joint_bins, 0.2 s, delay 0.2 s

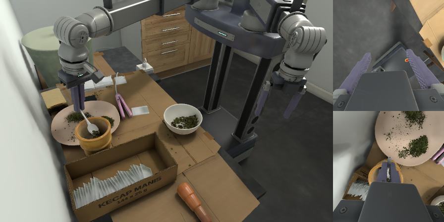R joints -26 212 224 -8 -85 95, 831 181 180, 13 -9 -99, -92 -37 -9, 5. L joints 52 2 21 0 -90 0, 311 506 177, 0 0 -100, 79 -62 0, 80. Torso joints 686. Camera 884 750 608, -42 -63 -65, -85 53 4

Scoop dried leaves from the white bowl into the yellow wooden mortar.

117 129 129 94 124 127 19 128 128 128 128 128 128 255 128
